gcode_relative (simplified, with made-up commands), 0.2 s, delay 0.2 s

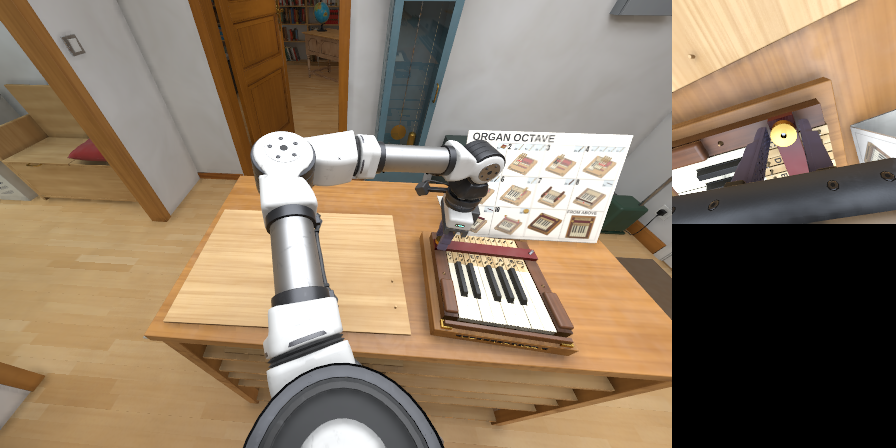R 676 -236 988, 1 0 -100, 99 -17 1, 35. Base. Camera 251 5 1458, 70 5 -71, 7 -100 0

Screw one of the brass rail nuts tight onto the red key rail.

G91 G1 X-0.1 Y-0.3 Z-0.3 A0.0 B0.0 C0.2 S0.0
